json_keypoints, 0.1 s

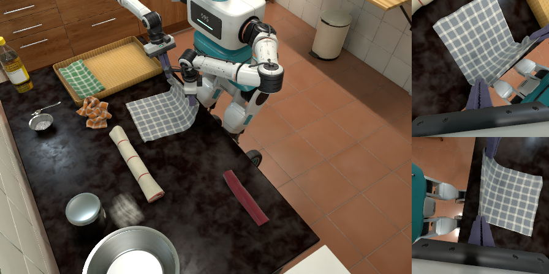R 324 -45 874, -6 26 -96, 99 -12 -9, 2. L 352 165 874, -12 -12 -99, -61 -78 17, 2. Base. Camera 974 1015 1897, -41 -50 -77, -77 63 0
{"right": {"points": [330.8, -76.1, 990.0, 313.0, -43.7, 875.3, 334.7, -46.2, 873.3]}, "left": {"points": [365.8, 179.6, 992.1, 345.1, 156.0, 875.7, 358.7, 173.4, 871.9]}, "base": [0.0, 0.0, 0.000]}

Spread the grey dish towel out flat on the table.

{"right": {"points": [316.2, -73.1, 969.4, 293.3, -42.6, 855.2, 313.0, -44.8, 852.4]}, "left": {"points": [350.7, 183.1, 970.3, 324.4, 163.1, 854.5, 336.6, 178.5, 850.8]}}
